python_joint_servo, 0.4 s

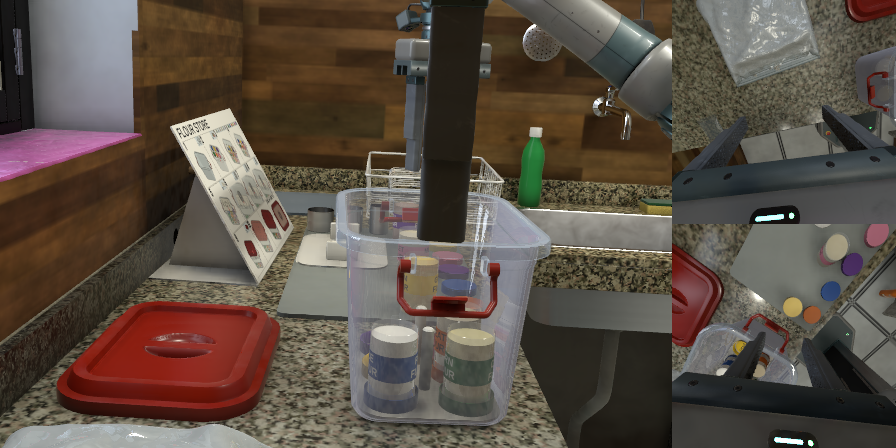R joints 127 21 -106 110 -58 77 -42, 488 -31 249, 0 1 -100, -83 -55 -1, 63. L joints 148 72 -125 95 -72 109 -159, 480 556 310, 0 0 -100, 0 -100 0, 128. Torso joints 629. Base. Camera 485 1005 392, 13 -96 -23, -99 -14 4
right.servo_j([2.209, 0.358, -1.847, 1.925, -1.017, 1.349, -0.733])
right.gripper.move(0.063)
left.servo_j([2.578, 1.250, -2.178, 1.655, -1.252, 1.905, -2.774])
left.gripper.move(0.128)
torso.move(0.629)
base.move(0.000, 0.000, 0.000)

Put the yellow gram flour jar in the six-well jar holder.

right.servo_j([2.126, 0.432, -1.962, 2.026, -1.164, 1.249, -0.637])
left.servo_j([2.577, 1.250, -2.179, 1.653, -1.253, 1.904, -2.777])
